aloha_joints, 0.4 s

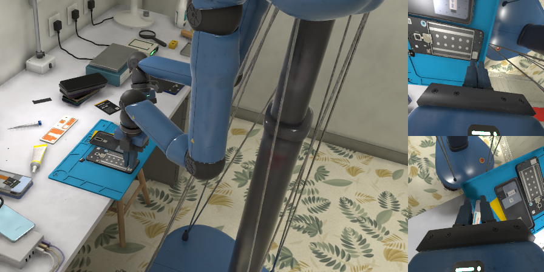R joints 1 -1 89 20 -108 14, 349 -146 38, -34 33 -88, 25 93 26, 22. L joints -32 -13 107 0 -94 121, 311 70 48, 0 1 -100, -100 2 0, 7. Torso joints 734. Base. Camera -130 1092 989, 17 -79 -59, -94 -30 13
[-0.565, -0.228, 1.867, -0.004, -1.643, 2.120, 0.07, 0.014, -0.023, 1.552, 0.354, -1.883, 0.242, 0.23, 0.734, 0.000, 0.000, 0.000]

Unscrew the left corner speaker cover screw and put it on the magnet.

[-0.560, -0.230, 1.865, 0.002, -1.637, 2.908, 0.00, 0.014, -0.022, 1.551, 0.354, -1.883, 0.242, 0.23, 0.734, 0.000, 0.000, 0.000]
